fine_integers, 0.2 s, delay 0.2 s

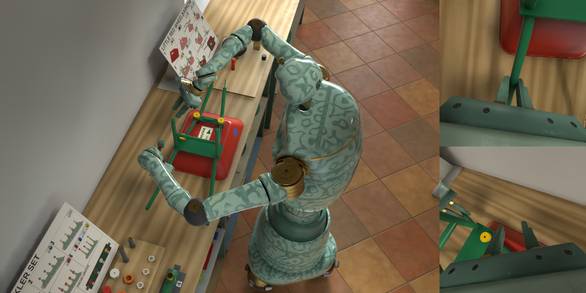R 590 -54 1015, 51 39 -77, 61 -79 0, 36. L 563 179 896, -5 -34 -94, -99 14 0, 15. Base. Camera 68 1038 2391, 17 -57 -80, -96 -30 0
58954,-5433,101454,-26167,-8925,-9451,3620,56275,17879,89641,18753,-21585,3330,1532,0,0,0

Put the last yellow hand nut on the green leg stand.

63725,-15932,101486,-26302,-9154,-9064,3620,56228,17877,89651,18702,-21642,3315,30,2,-5,0
